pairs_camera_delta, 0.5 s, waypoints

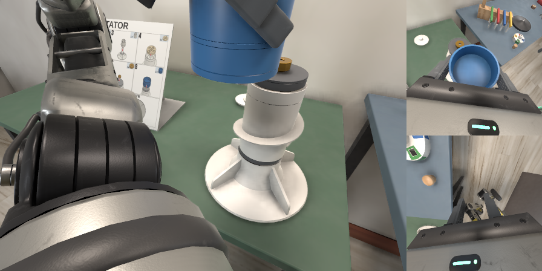R 404 207 25, -1 79 62, -10 61 -78, 43. L 39 -114 193, 75 31 58, 32 59 -74, 91. Base. Head 63 38. Camera 362, 0 -78 -62

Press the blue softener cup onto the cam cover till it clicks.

L: position x=+57 y=-38 z=+56 rotation rx=+0.6 ry=+12.0 rz=+5.6 grip=-5 | base forward=+0 left=+0 turn_left=+0.0
